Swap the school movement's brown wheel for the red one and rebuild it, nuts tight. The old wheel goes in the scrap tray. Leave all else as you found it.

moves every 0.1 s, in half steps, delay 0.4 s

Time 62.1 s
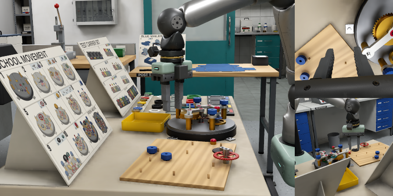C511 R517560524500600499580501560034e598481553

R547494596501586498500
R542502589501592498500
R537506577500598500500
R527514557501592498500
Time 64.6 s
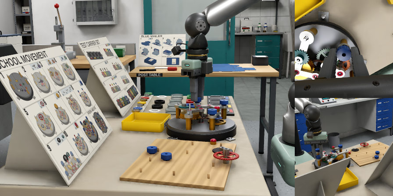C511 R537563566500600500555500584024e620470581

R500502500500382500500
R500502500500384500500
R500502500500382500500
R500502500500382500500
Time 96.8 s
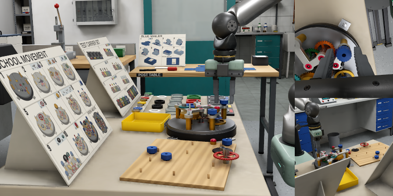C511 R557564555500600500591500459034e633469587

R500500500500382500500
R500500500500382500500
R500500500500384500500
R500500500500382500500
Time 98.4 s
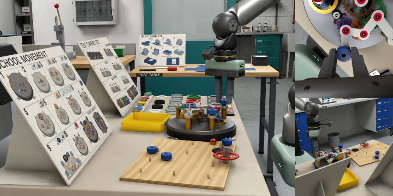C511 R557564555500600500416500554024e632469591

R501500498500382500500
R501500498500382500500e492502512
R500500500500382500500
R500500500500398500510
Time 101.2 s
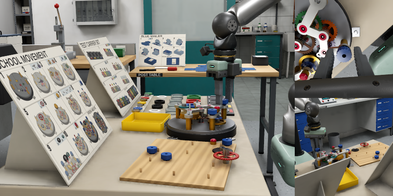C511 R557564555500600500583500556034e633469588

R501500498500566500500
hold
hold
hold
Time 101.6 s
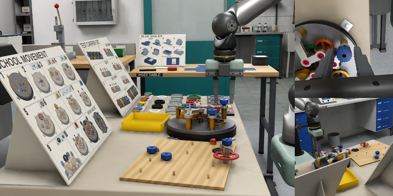C511 R557564555500600500596500472034e633469588

R499500502500450500466
R499500502500402500500
R500500500500386500500
R500500500500384500500
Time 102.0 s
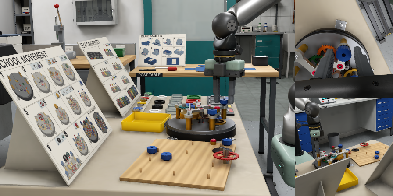C511 R557564554500600500584500446034e633469587

R500500500499384502500
R500500500498384499500
R500500500500384500500
R500500500500384500500
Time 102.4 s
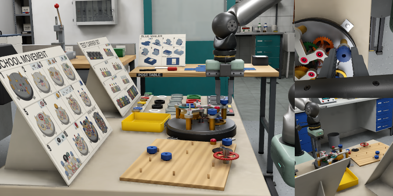C511 R557564555500600500600500490023e633469588

R500500500500384500500
R500500500500384500500e495500511
R500500500500384500500
R500500500500384500500
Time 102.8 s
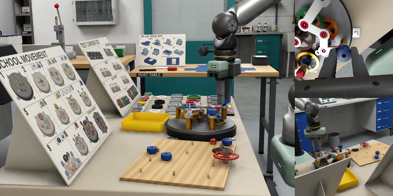C511 R557564555500600500571500571023e633469589

R500500500500384500500
R500500500500384500500
R500500500500384500500
R500500500500384500500
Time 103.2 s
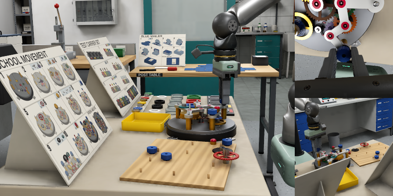C511 R557564555500600500478500598023e632469590

R500500500500384500500
R500500500500384500500
R500500500500384500500e495500511
R500500500500384500500
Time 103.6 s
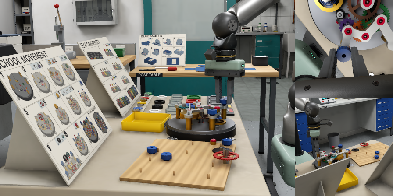C511 R557564555500600500416500555023e632470591

R500500500500384500500
R500502500500384500500
R500502500500384500500
R500500500500392500500
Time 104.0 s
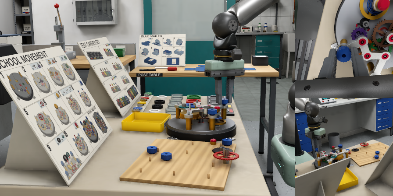C511 R557563555500600500405500470023e631470593

R500496500500434500500e495502513
R500492500500478500500
hold
hold
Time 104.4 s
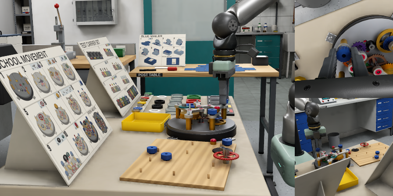C511 R557563555500600500474500403023e630470594

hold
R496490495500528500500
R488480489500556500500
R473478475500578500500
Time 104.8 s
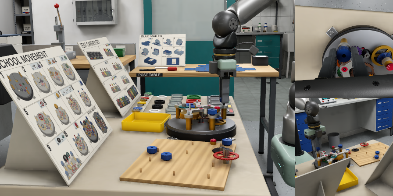C511 R557562555500600500504500400023e630470596

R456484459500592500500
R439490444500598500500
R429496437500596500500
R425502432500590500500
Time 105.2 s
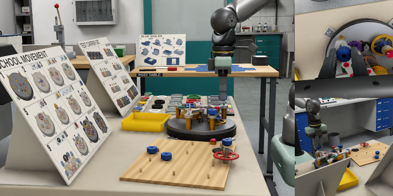C511 R556560554500600500482500402023e630470595

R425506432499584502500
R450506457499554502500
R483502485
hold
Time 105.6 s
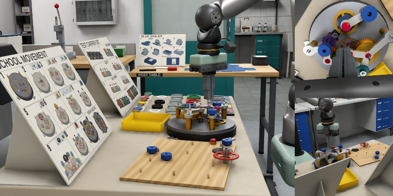C511 R541558540501600500417501445000e621470578

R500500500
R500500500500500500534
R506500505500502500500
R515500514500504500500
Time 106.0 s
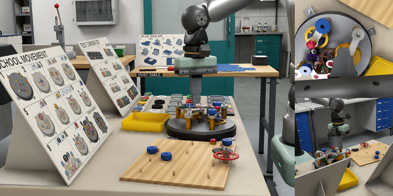C511 R533559532500600500403500474000e612473565

R533500528500508500500
R548500543500514500500
R558498550500518500500
R558500550500522500500
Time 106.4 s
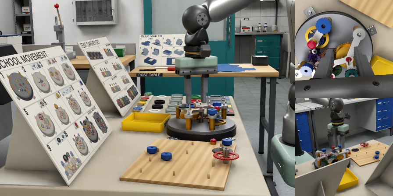C511 R533559533500600500403500474034e613473565

R547500540501524498500
R531500527501524498500
R517502515500518500500
R508500506500508500500
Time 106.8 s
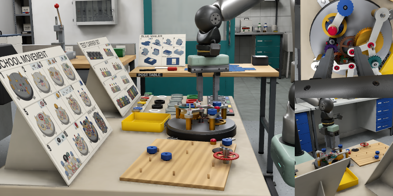C511 R542559541500600500401500484034e620470577

hold
R498500499
hold
R499502502
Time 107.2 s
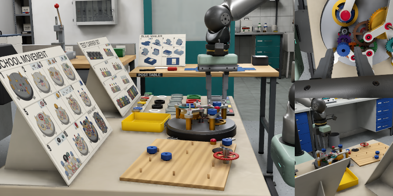C511 R550559548500600499400500502034e626469587

R499504502
R500510500
R500520500
R500522500
R500516500
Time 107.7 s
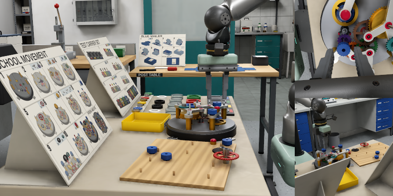C511 R550559548500600500400500502034e626469587

R500510500
R500506500
R500504500
hold
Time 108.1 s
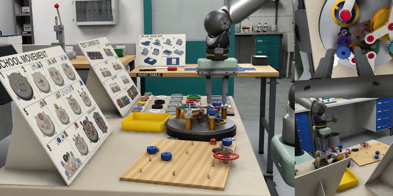C511 R550562548500600500400500502034e625469585

hold
R500500500500500500466
hold
hold
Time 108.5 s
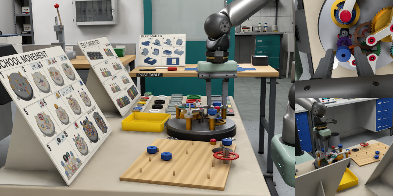C511 R550564548500600500400500502034e625469585

hold
hold
hold
R498486499500506500500
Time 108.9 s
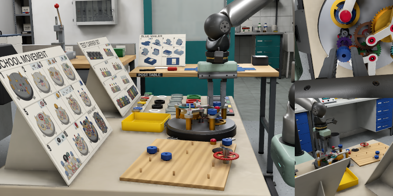C511 R550564548500600500400500502022e625469584

R494472495500516500500
R477470479500532500500
R457478462500544500500
R439490444503548499500
R428498434500546500500
R421508430499542502500
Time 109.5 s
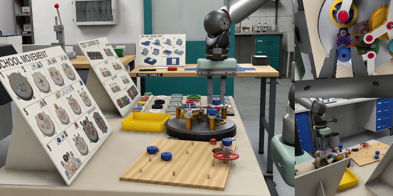C511 R549561548500600500400500507022e625469585

R422514433499540502500e440532406
R421520430499540502500
R424526429499540502500
R426536435499542502500
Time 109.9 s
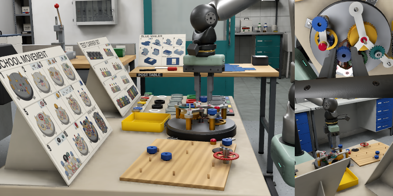C511 R539558538501600501407500537022e616471570

R428544438500544500500
R441554449500546500500
R455560461499546502500
R475552478498532504500
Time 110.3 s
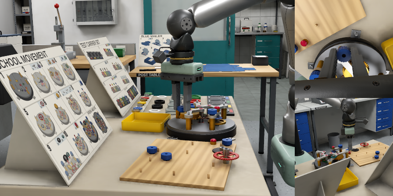C511 R520562521500600501426500567022e602480550

R492540494499516502500
R500526500500508500500e499510488
R500516500e500506491
Re502502496
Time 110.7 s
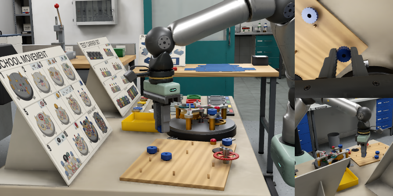C511 R507574509501600501453500588022e590493537

hold
hold
hold
R502504501500500500512
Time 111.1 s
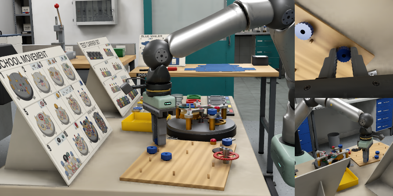C511 R506580508500600501461499592022e589495534

hold
hold
hold
R498490499
R498476499
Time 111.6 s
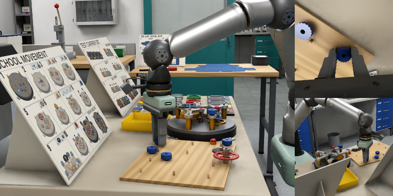C511 R506580508500600500461500592034e589495534

R505460507500486500493
R516448517500466500500
R528442532500450500500
R543446551501444498500
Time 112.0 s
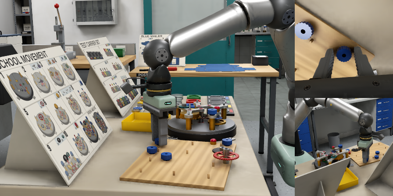C511 R506579508500600500460500592034e589495534

R555454564501444498500
R560466571500444500500
R560480571500444500500
R555494564501442498500
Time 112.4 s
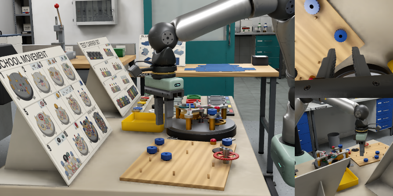C511 R509569512500600500441499580027e593489540

R542506549501446498500
R526518529501454498500
R511522514500470500500
R504518505500488500500
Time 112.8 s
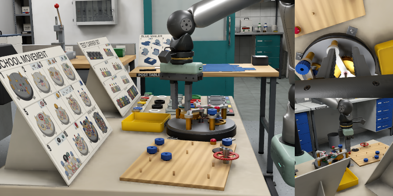C511 R523562529499600500410499543027e604477556

R502510501
R498508499e499504488
R498504499500500500473
hold
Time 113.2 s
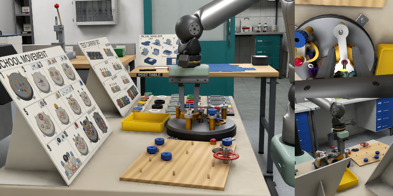C511 R528565535500600500401500515027e608474563

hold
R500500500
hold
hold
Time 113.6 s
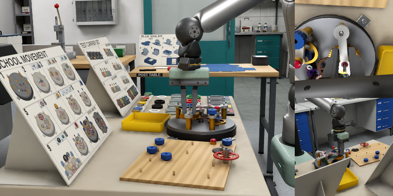C511 R528567535500600500401500514016e608475562

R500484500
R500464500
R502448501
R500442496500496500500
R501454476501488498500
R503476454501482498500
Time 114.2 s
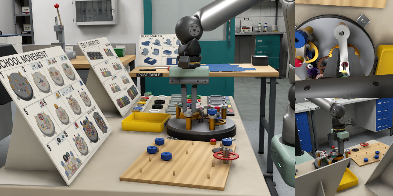C511 R528564535500600500401500515013e608475562

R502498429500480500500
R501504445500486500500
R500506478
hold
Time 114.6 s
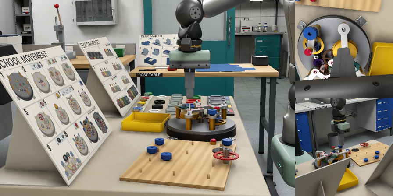C511 R529554531500600500400500509000e610474565

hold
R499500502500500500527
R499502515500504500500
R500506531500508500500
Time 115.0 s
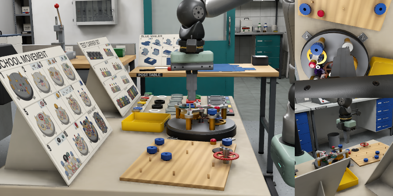C511 R529554523500600500400500500000e608475560

R498522548499512502500
R499538555499516502500
R499542542500514500500
R499540520500512500500
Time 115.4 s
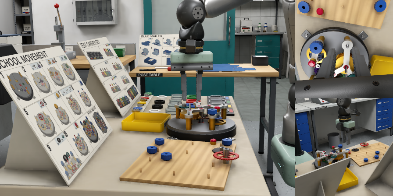C511 R529555525500600500400500502027e608475561

R499530506
R499520502
R500512500
hold
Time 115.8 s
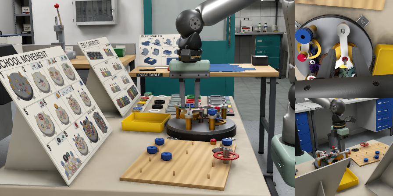C511 R528562534500600500401500513027e609474564

R500502500
R500500500500500500473
hold
hold
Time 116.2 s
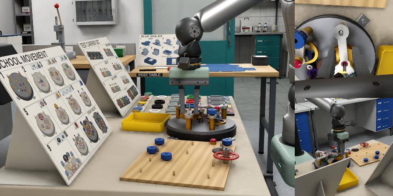C511 R528567535500600500401500515027e608475563

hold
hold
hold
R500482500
